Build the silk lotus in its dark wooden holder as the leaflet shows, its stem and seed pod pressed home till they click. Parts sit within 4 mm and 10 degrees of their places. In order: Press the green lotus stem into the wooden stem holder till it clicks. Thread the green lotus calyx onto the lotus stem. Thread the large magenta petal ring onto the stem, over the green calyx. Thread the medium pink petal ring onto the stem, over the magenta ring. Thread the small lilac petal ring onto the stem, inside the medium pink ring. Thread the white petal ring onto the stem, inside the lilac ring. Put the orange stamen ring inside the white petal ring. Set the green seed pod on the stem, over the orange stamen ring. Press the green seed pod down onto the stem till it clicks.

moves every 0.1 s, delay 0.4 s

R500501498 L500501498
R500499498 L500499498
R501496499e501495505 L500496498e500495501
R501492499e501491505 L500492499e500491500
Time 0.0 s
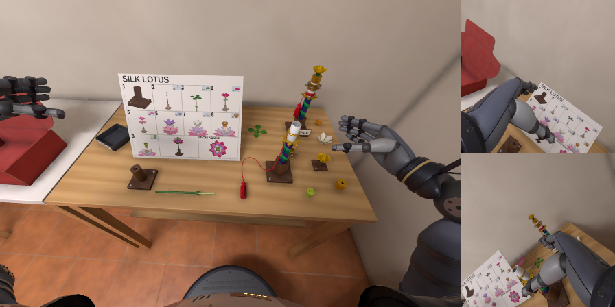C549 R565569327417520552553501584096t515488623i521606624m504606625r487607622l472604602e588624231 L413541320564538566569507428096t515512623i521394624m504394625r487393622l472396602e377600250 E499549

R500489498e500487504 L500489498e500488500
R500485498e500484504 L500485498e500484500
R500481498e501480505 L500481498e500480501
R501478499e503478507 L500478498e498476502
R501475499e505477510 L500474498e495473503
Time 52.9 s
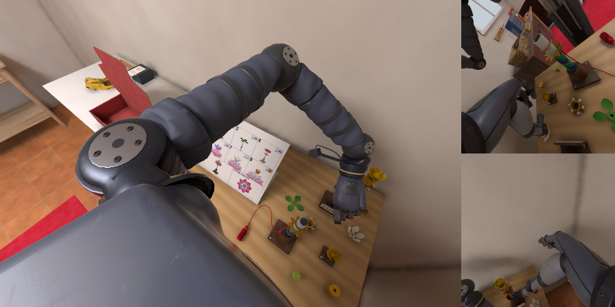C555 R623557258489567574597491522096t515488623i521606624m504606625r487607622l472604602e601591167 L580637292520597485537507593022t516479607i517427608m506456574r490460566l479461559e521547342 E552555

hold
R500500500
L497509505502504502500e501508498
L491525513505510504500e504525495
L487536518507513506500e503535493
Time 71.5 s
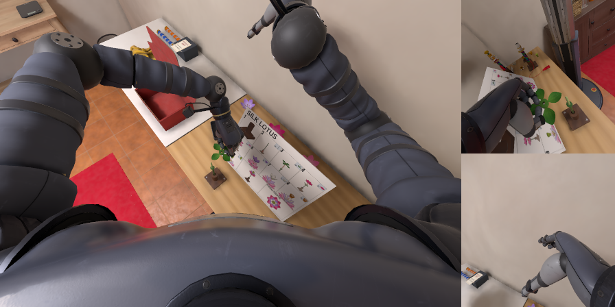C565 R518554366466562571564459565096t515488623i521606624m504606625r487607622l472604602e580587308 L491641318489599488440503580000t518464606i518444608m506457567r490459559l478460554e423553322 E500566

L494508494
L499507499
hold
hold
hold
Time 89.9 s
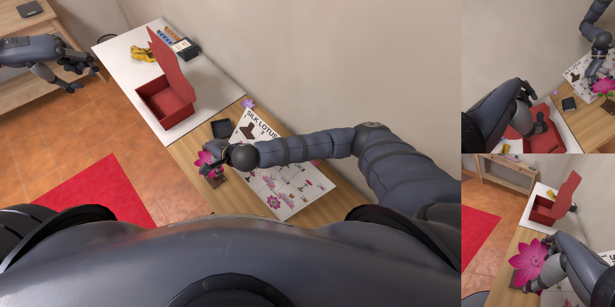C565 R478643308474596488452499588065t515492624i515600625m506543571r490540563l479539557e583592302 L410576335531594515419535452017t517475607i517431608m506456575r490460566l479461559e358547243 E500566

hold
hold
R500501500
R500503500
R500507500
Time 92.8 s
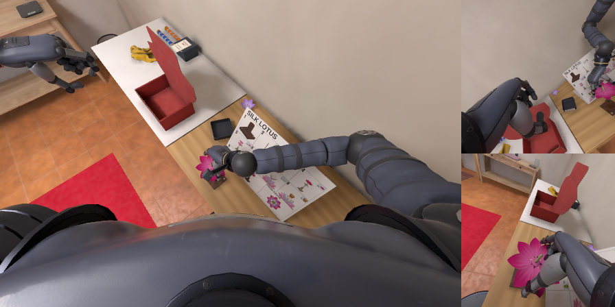C565 R478654308474596488452499588073t515487623i515606623m506543573r490540565l478539559e583597299 L410576335531594515419535452017t517475607i517431608m506456575r490460566l479461559e358547243 E500566

R500486500
R503481501
R510477506
R517477509e516481506
R518482509e517481504
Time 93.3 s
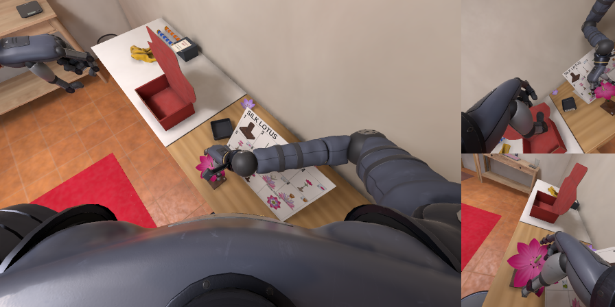C565 R478652308474596488452499588072t515487623i515605624m506543574r490540566l479539559e583596299 L410576335531594515419535452017t517475607i517431608m506456575r490460566l479461559e358547243 E500566

R514487507
R507493504
hold
hold
hold
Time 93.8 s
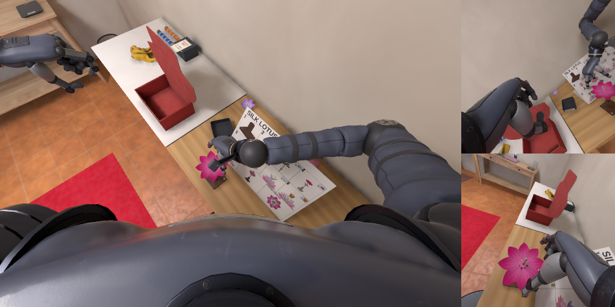C565 R484641311474596488452498588072t515488623i515605624m506543574r490540566l479539559e590588302 L410576335531594515419535452017t517475607i517431608m506456575r490460566l479461559e358547243 E500566

hold
hold
hold
hold
hold
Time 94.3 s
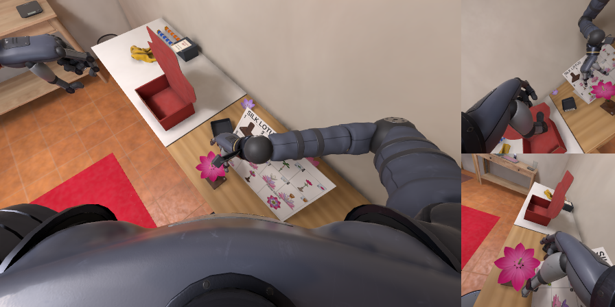C565 R486639313474596488452499588072t515488623i515605624m506543574r490540566l479539559e592587302 L410576335531594515419535452017t517475607i517431608m506456575r490460566l479461559e358547243 E500566

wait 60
R498493498499500498500
R495484496499501496500
R490472494498501494500
R486461492496500491500e469480527
R484455490495500489500e460472531
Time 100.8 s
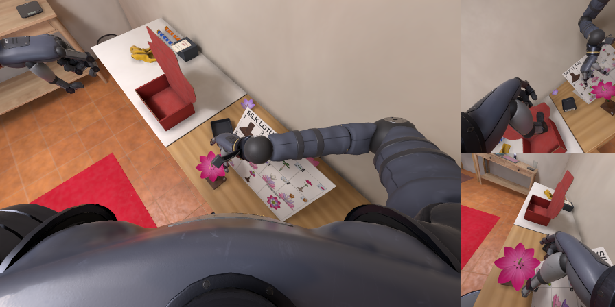C565 R486639312474596488452499588072t515488623i515605624m506543574r490540566l479539559e591587302 L410576335531594515419535452017t517475607i517431608m506456575r490460566l479461559e358547243 E500566

R483453489495500488500e456470529
R484453489495500488500
R486457490496500489500
R490468492497500492500
R494480495498500496500
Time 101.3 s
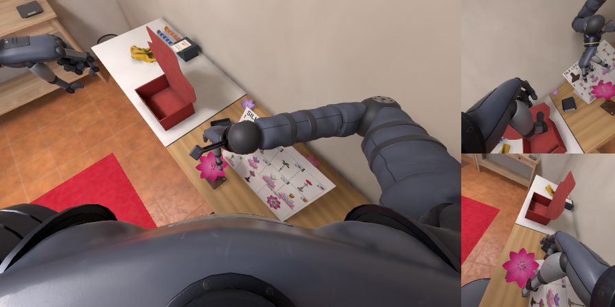C565 R481623309487598482454510588072t515488623i515605624m506543574r490540566l479539559e578579313 L410576335531594515419535452017t517475607i517431608m506456575r490460566l479461559e358547243 E500566

R497491498499500498500
hold
hold
hold
hold
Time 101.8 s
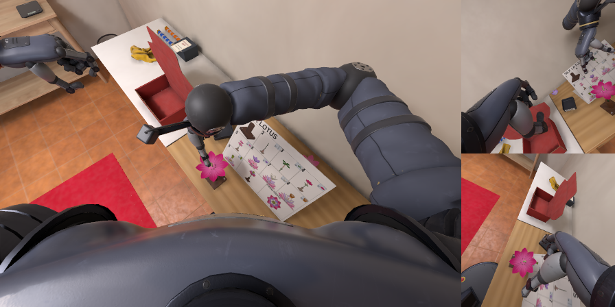C565 R475603304503597476457523587072t515488623i515605624m506543574r490540566l479539559e559566321 L410576335531594515419535452017t517475607i517431608m506456575r490460566l479461559e358547243 E500566

hold
hold
B500500497
B501500490
B503500478
R502500501 B505500467
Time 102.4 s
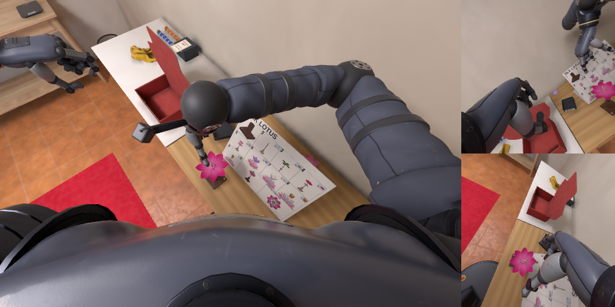C565 R475603303504597476457524587072t515488623i515605624m506543574r490540566l479539559e558566322 L410576335531594515419535452017t517475607i517431608m506456575r490460566l479461559e358547243 E500566

L503500503 B506500456
B507500447
B508500439
B509499434
B509499429
